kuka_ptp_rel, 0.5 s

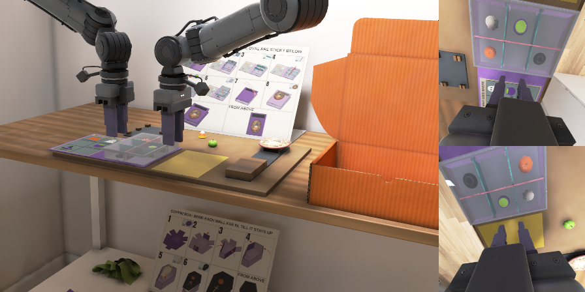R joints 2 14 -64 89 -31 -75 7, 187 9 63, 0 0 -100, 100 -4 0, 28. L joints 13 43 -78 103 -39 -57 22, 181 169 63, 2 0 -100, -100 4 -2, 29. Torso joints 757. Base. Camera -810 -559 376, 88 39 -28, 42 -91 3

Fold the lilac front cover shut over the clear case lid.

R: PTP_REL {A1 -9.16, A2 -1.05, A3 25.73, A4 4.25, A5 1.95, A6 -2.63, A7 8.59}
R: GRIP(94.0)
L: PTP_REL {A1 9.13, A2 14.45, A3 -25.59, A4 4.34, A5 44.00, A6 17.33, A7 -52.38}
